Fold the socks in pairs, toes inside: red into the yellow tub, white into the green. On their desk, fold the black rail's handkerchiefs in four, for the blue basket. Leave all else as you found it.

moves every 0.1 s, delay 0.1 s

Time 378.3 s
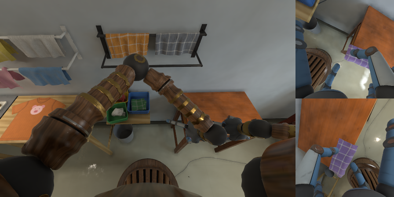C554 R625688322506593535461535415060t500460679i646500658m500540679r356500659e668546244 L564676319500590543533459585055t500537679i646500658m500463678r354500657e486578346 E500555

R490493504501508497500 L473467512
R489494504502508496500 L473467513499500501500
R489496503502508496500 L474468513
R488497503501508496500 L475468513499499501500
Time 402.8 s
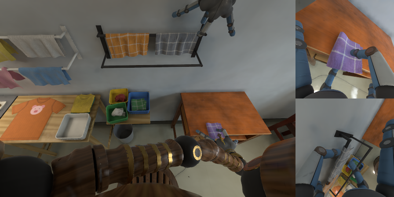C554 R565564403499587550467547418044t500468679i644500660m500532679r357500660e644524304 L626717321510561578524422558054t500536679i646500658m500463679r354500657e533615274 E500554

L498497496t500495500m500504500
L498496496t500495500m500504500
L498496496t500495500m500504500
L499496497t500495500m500504500
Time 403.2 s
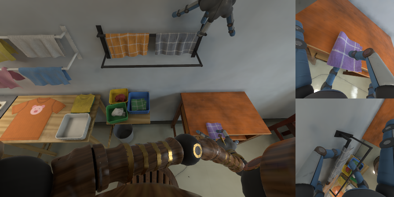C554 R565564403499587550467547418044t500468679i644500660m500532679r357500660e644524304 L626716319510561578524422558042t500529679i646500658m500468679r354500657e533614275 E500555

L499497498t500495500m500504500
L498497497t500495500m500505500
L498496497t500495500m500505500
L499496497t500495500m500505500
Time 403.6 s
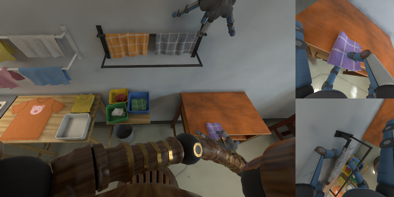C554 R565564403499587550467547418044t500468679i644500660m500532679r357500660e644524304 L626715318510561578524422558031t500523679i646500658m500473679r354500657e533614275 E500554

L498497497t500495500m500505500
L498497497t500495500m500505500
Lt500495500m500505500
L498497498t500495500m500505500
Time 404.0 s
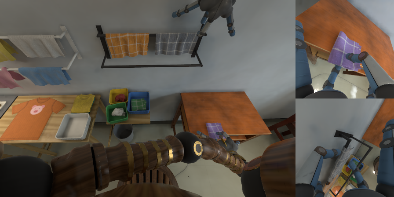C554 R565564403499587550467547418044t500468679i644500660m500532679r357500660e644524304 L626714317510561578524422558019t500517679i646500658m500478679r354500657e533613276 E500555

L498497498t500495500m500505500
L499497498t500495500m500506500
L499497498t500495500m500506500
L499497498t500495500m500506500
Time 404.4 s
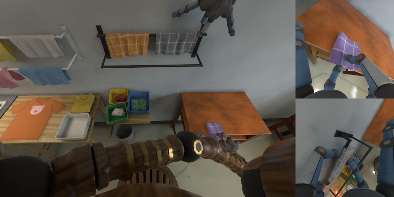C554 R565564403499587550467547418044t500468679i644500660m500532679r357500660e644524304 L626714317510561578524422558007t500511679i646500658m500484679r354500657e533612277 E500554

Lt500495500m500506500
L498498498t500494500m500507499
Lt500494500m500509501
Lm500510499
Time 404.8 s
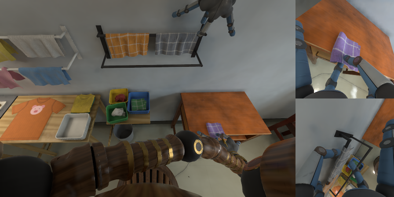C554 R565564403499587550467547418044t500468679i644500660m500532679r357500660e644524304 L626713316510561578524422558001t500508681i646500658m500488681r354500657e533612277 E500554

Lt500489496i498500502m500513492r502500502
Lt500485493i493500506m500521487r506500505
Lt500482491m500525485r507500506
Li492500506r508500506
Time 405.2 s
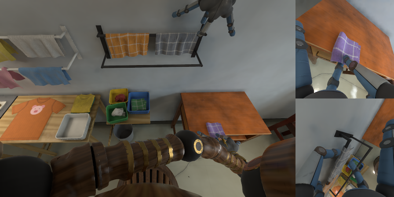C554 R565564403499587550467547418044t500468679i644500660m500532679r357500660e644524304 L626713316510561578524422558000t500505681i644500660m500485685r356500659e533612277 E500554

Li492500506r508500506
L499498499i492500506r508500506
L499490501498499499500i492500505r508500505
L498481503497498499500i492500505r508500505
